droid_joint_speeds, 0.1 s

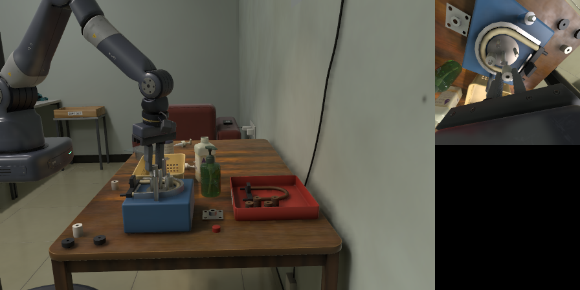R joints 20 48 83 5 57 23, 494 -138 150, -11 11 -99, -72 -70 0, 22. Torso joints 537. Base. Camera 650 -1049 414, 2 97 -23, 100 -3 -2

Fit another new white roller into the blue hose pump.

[0.00, 0.09, -0.01, 0.00, -0.07, 0.00, 1.00, -0.001, 0.000, 0.000, 0.00]
